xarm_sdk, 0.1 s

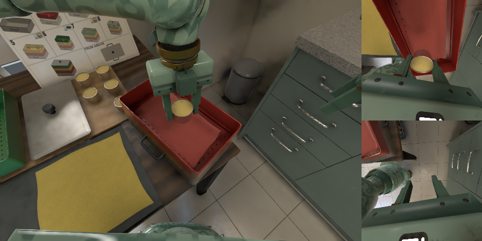R 414 -307 991, 12 13 -98, 71 -71 -1, 51. L 403 7 953, -17 -5 -98, 34 -94 -1, 49. Base. Head 2 57. Camera 185 2 1248, 55 2 -84, 4 -100 0
right.set_servo_cartesian([413.6, -307.5, 991.0, -179.5, -10.0, 44.9])
right.set_gripper_position(391)
left.set_servo_cartesian([402.7, 6.9, 953.2, -179.5, 10.2, 20.2])
left.set_gripper_position(382)
base.move(0.0, 0.0, 0.0)
head.move(2.1, 56.9)

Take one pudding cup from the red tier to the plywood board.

right.set_servo_cartesian([413.6, -307.2, 991.1, -179.6, -9.9, 44.8])
left.set_servo_cartesian([413.1, 39.2, 955.7, -179.5, 10.2, 21.7])
left.set_gripper_position(317)
base.move(0.0, 0.1, 0.0)
